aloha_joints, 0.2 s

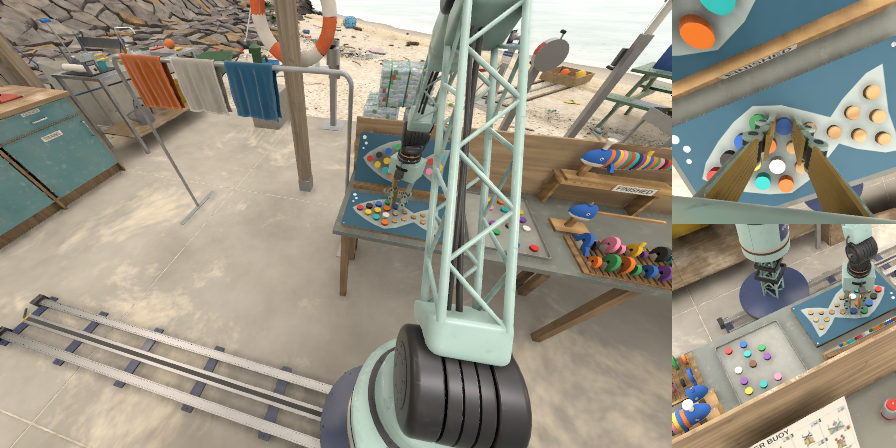R joints 37 47 106 0 27 34, 636 -454 42, 0 0 -100, -95 -32 0, 30. Torso joints 163. Base. Camera 51 173 772, 60 -32 -73, -46 -89 0
[0.644, 0.820, 1.857, 0.005, 0.466, 0.597, 0.17, 0.163, 0.000, 0.000, 0.000]

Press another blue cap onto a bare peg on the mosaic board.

[0.644, 0.817, 1.857, 0.006, 0.468, 0.596, 0.00, 0.163, 0.000, 0.000, 0.000]
